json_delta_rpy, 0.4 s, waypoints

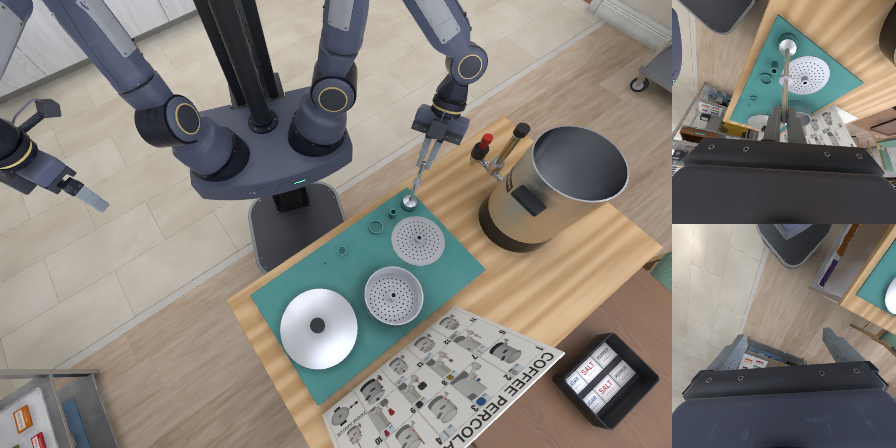R 250 -360 341, 0 0 -100, 64 77 0, 110. L 300 356 214, 37 -33 -87, 66 75 0, 9. Base. Camera 680 55 872, -40 8 -91, 27 96 -3

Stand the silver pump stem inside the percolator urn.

{"right": {"position": {"x": -0.1, "y": -0.5, "z": -0.1}}, "left": {"position": {"x": 13.2, "y": 25.2, "z": 142.6}, "rotation": {"roll": 0.1, "pitch": -0.2, "yaw": 7.2}, "grip": 0.00}}
